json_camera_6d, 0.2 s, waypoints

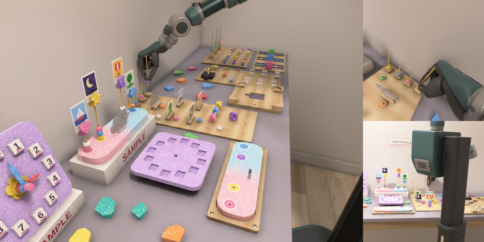R -129 -167 932, -8 95 30, -98 -13 14, 0, tips 15 38 124, 17 53 125, 6 44 64, -10 41 57, -22 41 52. Base. Camera 1255, 1 -85 -52
{"arm": {"position": [-0.129, -0.167, 0.932], "rotation": [-0.168, 0.283, -0.944, -0.982, -0.130, 0.135], "gripper": 0.000, "thumb": [0.015, 0.038, 0.124], "index": [0.017, 0.053, 0.125], "middle": [0.006, 0.044, 0.064], "ring": [-0.010, 0.041, 0.057], "little": [-0.022, 0.041, 0.052]}, "base": [0.000, 0.000, 0.000]}

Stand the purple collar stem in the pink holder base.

{"arm": {"position": [-0.101, -0.174, 0.885], "rotation": [-0.167, 0.282, -0.945, -0.983, -0.127, 0.136], "gripper": 0.001, "thumb": [0.016, 0.045, 0.122], "index": [0.018, 0.045, 0.122], "middle": [0.006, 0.045, 0.063], "ring": [-0.010, 0.041, 0.057], "little": [-0.021, 0.041, 0.052]}, "base": [0.000, 0.000, -0.001]}
